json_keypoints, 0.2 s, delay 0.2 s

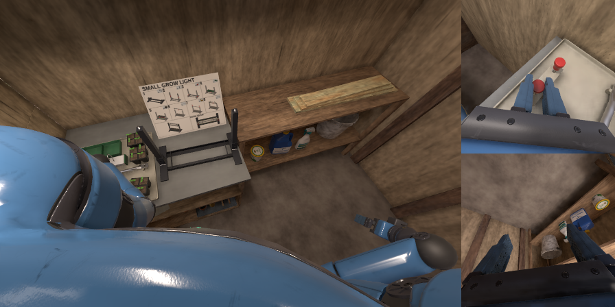R 333 -452 180, 42 -7 -91, 17 98 0, 94. L 109 697 82, -70 31 -64, 41 91 0, 20. Base. Camera 95 19 852, 49 14 -86, 27 -96 0
{"right": {"points": [282.6, -442.8, 288.4, 322.7, -507.9, 179.8, 342.6, -395.6, 179.7]}, "left": {"points": [192.7, 660.2, 158.6, 116.7, 715.9, 81.6, 100.4, 679.0, 81.6]}, "base": [0.0, 0.0, 0.000]}

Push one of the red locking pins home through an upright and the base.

{"right": {"points": [282.5, -443.1, 288.5, 322.7, -508.1, 179.9, 342.6, -395.9, 179.8]}, "left": {"points": [193.1, 660.5, 181.2, 112.8, 706.9, 104.3, 104.7, 688.5, 104.3]}, "base": [0.0, 0.1, 0.000]}
